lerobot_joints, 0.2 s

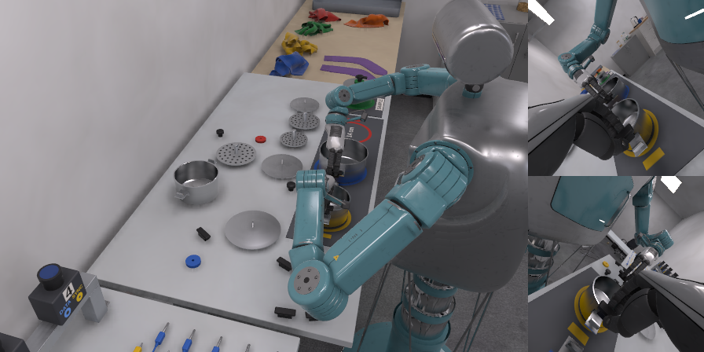R joints 66 45 -76 104 109 -61 -62, 375 -87 966, -6 17 -98, -30 94 18, 13, tips 15 31 124, 21 60 125, 4 59 125. L joints 37 50 -52 132 67 -57 -13, 330 82 964, 4 -17 -99, -23 96 -17, 13, tips 15 -33 124, 22 -61 125, 4 -61 126. Torso joints 362. Base. Camera -31 1001 1796, 42 -68 -60, -86 -52 0
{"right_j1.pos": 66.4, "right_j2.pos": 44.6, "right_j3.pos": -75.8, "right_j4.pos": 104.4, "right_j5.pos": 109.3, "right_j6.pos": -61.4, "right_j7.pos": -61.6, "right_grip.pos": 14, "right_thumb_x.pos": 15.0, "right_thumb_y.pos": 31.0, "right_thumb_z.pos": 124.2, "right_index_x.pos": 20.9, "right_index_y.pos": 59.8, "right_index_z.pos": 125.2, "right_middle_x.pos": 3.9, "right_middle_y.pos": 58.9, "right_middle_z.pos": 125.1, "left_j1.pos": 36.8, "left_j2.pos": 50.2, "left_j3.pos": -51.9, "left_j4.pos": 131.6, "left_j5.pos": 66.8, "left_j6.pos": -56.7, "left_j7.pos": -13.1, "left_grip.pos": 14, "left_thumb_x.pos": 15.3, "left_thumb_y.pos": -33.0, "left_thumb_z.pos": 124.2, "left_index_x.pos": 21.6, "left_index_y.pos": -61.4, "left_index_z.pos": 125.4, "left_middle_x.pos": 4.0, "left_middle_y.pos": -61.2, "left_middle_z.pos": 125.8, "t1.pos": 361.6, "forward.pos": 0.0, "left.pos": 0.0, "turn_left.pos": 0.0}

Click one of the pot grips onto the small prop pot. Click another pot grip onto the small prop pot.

{"right_j1.pos": 64.8, "right_j2.pos": 44.1, "right_j3.pos": -76.1, "right_j4.pos": 102.7, "right_j5.pos": 109.2, "right_j6.pos": -61.6, "right_j7.pos": -64.6, "right_grip.pos": 0, "right_thumb_x.pos": 16.3, "right_thumb_y.pos": 44.1, "right_thumb_z.pos": 120.4, "right_index_x.pos": 20.4, "right_index_y.pos": 51.1, "right_index_z.pos": 122.4, "right_middle_x.pos": 4.1, "right_middle_y.pos": 55.2, "right_middle_z.pos": 123.3, "left_j1.pos": 34.8, "left_j2.pos": 50.9, "left_j3.pos": -52.7, "left_j4.pos": 131.0, "left_j5.pos": 65.7, "left_j6.pos": -54.8, "left_j7.pos": -14.7, "left_grip.pos": 0, "left_thumb_x.pos": 16.9, "left_thumb_y.pos": -46.1, "left_thumb_z.pos": 120.1, "left_index_x.pos": 20.5, "left_index_y.pos": -54.3, "left_index_z.pos": 123.0, "left_middle_x.pos": 4.1, "left_middle_y.pos": -56.7, "left_middle_z.pos": 123.6, "t1.pos": 361.5, "forward.pos": 0.0, "left.pos": 0.0, "turn_left.pos": 0.0}
